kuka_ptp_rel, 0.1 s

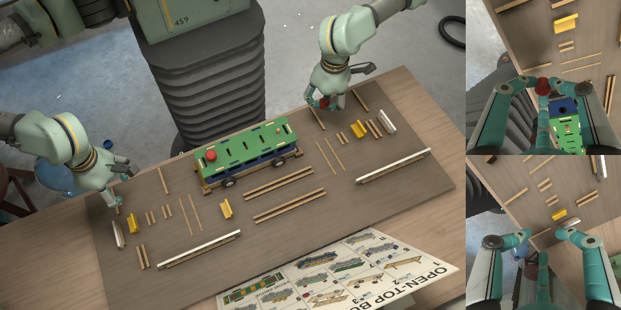R joints 119 68 -124 127 -114 93 -92, 373 -338 169, 0 0 -100, 50 -87 0, 46, tips 0 -31 147, 27 16 147, -27 15 146. L joints 92 54 -100 135 -127 100 64, 355 227 126, 0 0 -100, 97 23 0, 21, tips 0 18 146, 17 -9 146, -16 -9 146. Torso joints 434. Base. Camera 781 -132 914, -44 9 -89, 38 92 -9

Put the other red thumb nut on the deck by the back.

R: GRIP(46.3)
L: PTP_REL {A1 -0.08, A2 -4.01, A3 1.66, A4 -1.35, A5 0.44, A6 1.63, A7 5.51}
L: GRIP(6.3)
